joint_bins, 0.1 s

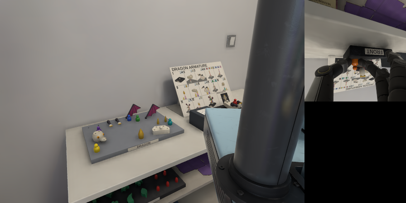R joints 48 54 21 115 72 44 115, 677 -96 50, 46 71 -54, -82 57 6, 16, tips 0 -21 175, 30 95 177, 0 17 178, -30 95 176. Torso joints 515. Camera -233 291 409, 93 17 -34, 17 -98 -4

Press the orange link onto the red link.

128 128 128 128 128 128 128 23 128 125 128 128 128 128 128 132 130 128 128 128 128
